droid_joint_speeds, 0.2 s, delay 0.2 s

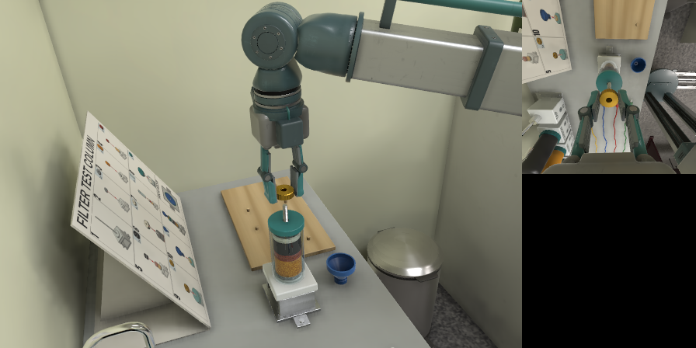R joints -61 100 117 117 0 -100 -123, 384 596 235, 0 0 -100, 6 -100 0, 30. Torso joints 654. Camera -158 760 600, 84 -20 -51, -28 -96 -8

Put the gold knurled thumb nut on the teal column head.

[0.01, -0.06, 0.001, 0.001, 0.02, 0.02, -0.01, 0.81, 0.000]
